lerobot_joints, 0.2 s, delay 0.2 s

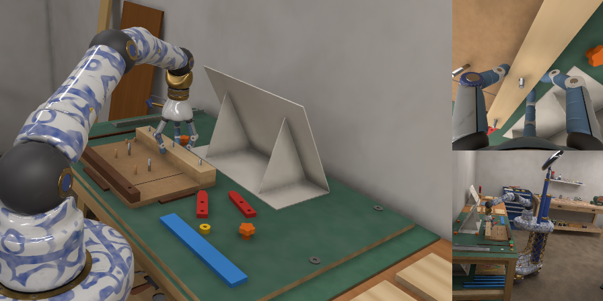R joints -44 60 -17 50 17 71 30, 559 374 63, -1 1 -100, 100 -2 -1, 48, tips 0 -41 147, 20 19 143, -19 20 143. Torso joints 531. Base. Camera -119 -670 593, 59 71 -39, 79 -61 8
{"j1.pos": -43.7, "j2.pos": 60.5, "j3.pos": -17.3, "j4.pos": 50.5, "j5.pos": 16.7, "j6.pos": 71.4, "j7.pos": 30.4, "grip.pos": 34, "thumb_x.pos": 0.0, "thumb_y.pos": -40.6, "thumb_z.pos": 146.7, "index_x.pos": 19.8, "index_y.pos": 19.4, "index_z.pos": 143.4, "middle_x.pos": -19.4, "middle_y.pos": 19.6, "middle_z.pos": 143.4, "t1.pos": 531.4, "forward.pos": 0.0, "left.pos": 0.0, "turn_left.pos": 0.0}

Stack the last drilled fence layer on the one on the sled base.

{"j1.pos": -43.6, "j2.pos": 60.6, "j3.pos": -17.3, "j4.pos": 50.1, "j5.pos": 16.6, "j6.pos": 71.6, "j7.pos": 30.5, "grip.pos": 37, "thumb_x.pos": 0.0, "thumb_y.pos": -43.8, "thumb_z.pos": 147.0, "index_x.pos": 22.1, "index_y.pos": 21.2, "index_z.pos": 143.5, "middle_x.pos": -21.7, "middle_y.pos": 21.4, "middle_z.pos": 143.6, "t1.pos": 531.3, "forward.pos": 0.0, "left.pos": 0.0, "turn_left.pos": 0.0}
